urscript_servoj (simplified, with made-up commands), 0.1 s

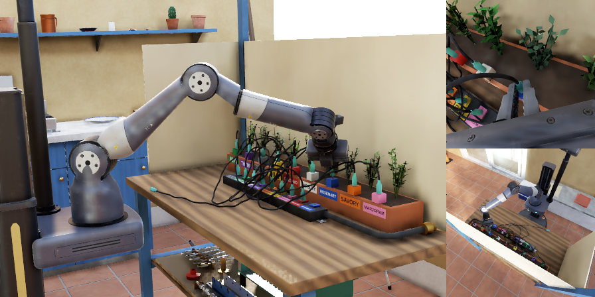R joints 30 61 45 47 66 -89, 718 -201 128, 53 47 -71, 67 -74 0, 11. Torso joints 492. Base. Camera -290 -1504 505, 44 88 -19, 89 -45 -4
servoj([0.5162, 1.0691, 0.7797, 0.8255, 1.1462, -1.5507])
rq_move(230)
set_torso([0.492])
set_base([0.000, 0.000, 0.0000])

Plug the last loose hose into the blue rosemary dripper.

servoj([0.5148, 1.0813, 0.7871, 0.8256, 1.1307, -1.5630])
rq_move(254)
